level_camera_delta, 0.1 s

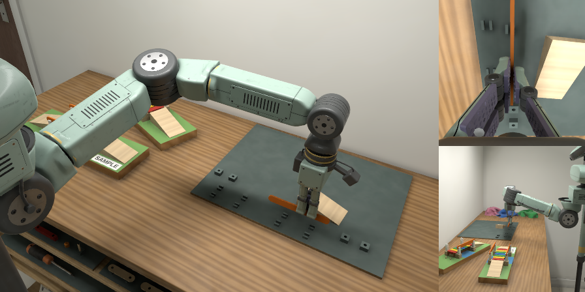R 216 630 620, 0 100 0, 51 0 86, 3. Base. Camera 693, 1 60 80, 100 -2 0

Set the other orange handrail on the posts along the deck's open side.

R481481523500501500497 B500500500
